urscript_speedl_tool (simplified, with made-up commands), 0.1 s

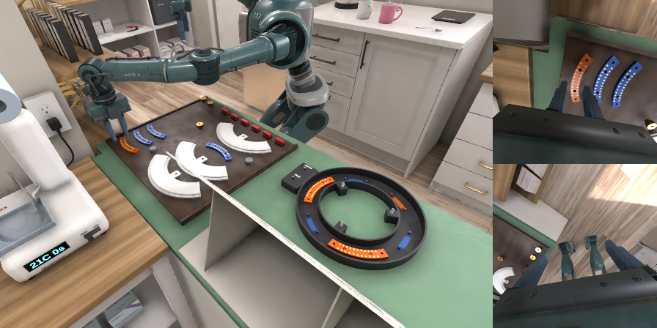R -271 325 1225, 0 100 0, -4 0 100, 110. L -436 494 749, 0 100 0, 75 0 66, 30. Base. Camera 559, -3 65 76, 100 5 0

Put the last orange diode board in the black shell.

right: speedl(in_tool([0.000, 0.000, 0.000, 0.00, 0.00, 0.00]), a=5)
right: rq_move(0)
left: speedl(in_tool([0.007, -0.001, 0.007, 0.00, 0.00, 0.00]), a=5)
left: rq_move(186)
set_base([0.000, 0.000, 0.00])
